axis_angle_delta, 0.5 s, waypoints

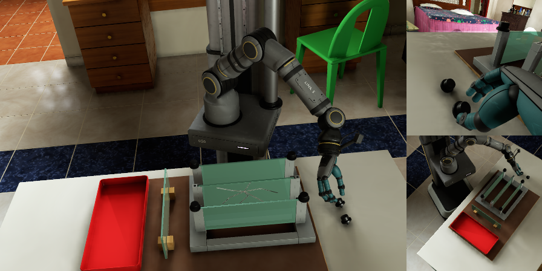R 414 454 33, 35 49 -80, 86 -51 6, 28, tips 13 19 105, 20 59 105, 5 60 106. Base. Camera 1309 467 937, -72 -32 -61, -34 94 -9

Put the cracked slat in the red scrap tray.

position: 1.5 -4.7 13.7; rotation: -0.02 0.00 1.00 18.2; gripper: 1.9; thumb: 0.0 0.5 0.0; index: 0.0 -0.3 0.1; middle: 0.0 -0.6 0.0
